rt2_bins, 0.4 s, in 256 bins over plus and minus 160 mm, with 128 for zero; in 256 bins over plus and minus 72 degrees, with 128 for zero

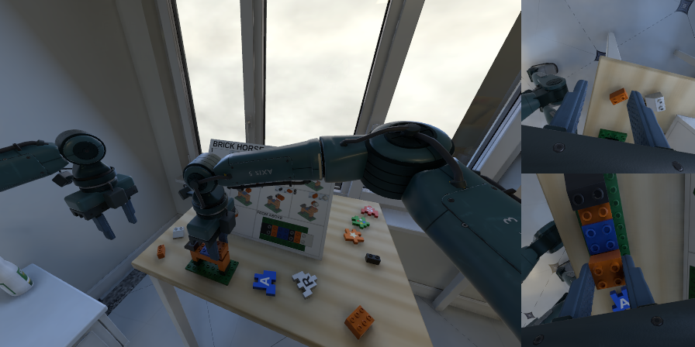R 400 117 87, 1 0 -100, 96 -29 1, 31. L 426 369 123, -1 0 -100, 96 -29 -1, 46. Base. Camera 120 4 447, 88 4 -48, 4 -100 0

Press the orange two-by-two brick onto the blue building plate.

0 127 128 118 127 129 128 255 128 128 128 128 128 128 149 128 128 128
